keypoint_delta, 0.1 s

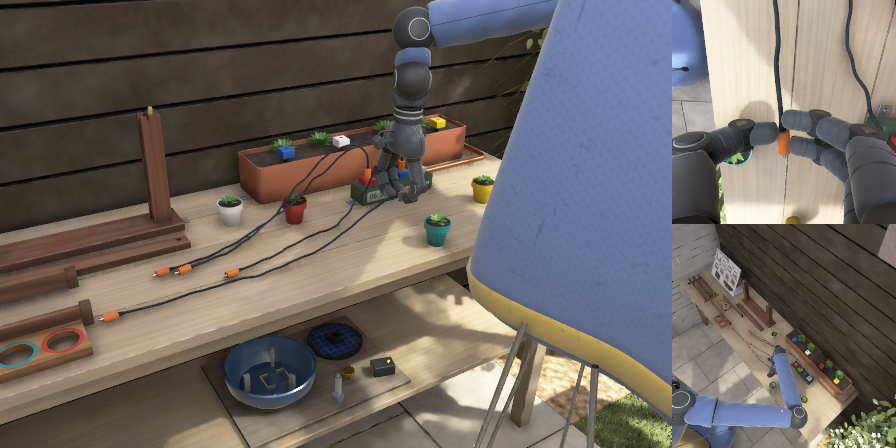R 149 592 1245, -4 100 0, -51 -2 86, 5, tips 0 -17 158, 15 6 160, -15 16 160. Base. Camera 687, 1 47 88, 100 -2 0

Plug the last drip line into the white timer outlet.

R520455516465498498472497490t500515491i500486492m500486492
